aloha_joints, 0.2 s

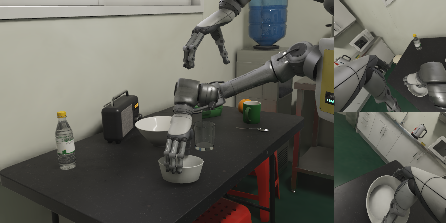R joints 48 46 -42 112 60 -71 15, 650 -133 60, 0 0 -100, 67 74 0, 104, tips 8 -20 129, 24 121 128, 7 123 128, -11 123 125. L joints 116 33 -71 81 -98 91 -107, 588 -91 374, 0 0 -100, -100 0 0, 104, tips 9 10 133, 25 -112 135, 6 -113 135, -11 -113 131. Torso joints 573. Camera 1086 795 509, -37 -89 -27, -92 39 -3
[2.024, 0.578, -1.238, 1.412, -1.713, 1.591, -1.874, 1.00, 0.009, 0.010, 0.133, 0.025, -0.112, 0.135, 0.006, -0.113, 0.135, -0.011, -0.113, 0.131, 0.830, 0.807, -0.733, 1.962, 1.048, -1.240, 0.259, 1.00, 0.008, -0.020, 0.129, 0.024, 0.121, 0.128, 0.007, 0.123, 0.128, -0.011, 0.123, 0.125, 0.573]

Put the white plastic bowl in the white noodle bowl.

[2.024, 0.578, -1.238, 1.412, -1.713, 1.591, -1.875, 1.00, 0.009, 0.010, 0.133, 0.025, -0.112, 0.135, 0.006, -0.113, 0.135, -0.011, -0.113, 0.131, 0.850, 0.817, -0.720, 1.972, 1.072, -1.259, 0.267, 1.00, 0.006, -0.010, 0.132, 0.024, 0.116, 0.130, 0.007, 0.121, 0.129, -0.011, 0.123, 0.125, 0.572]
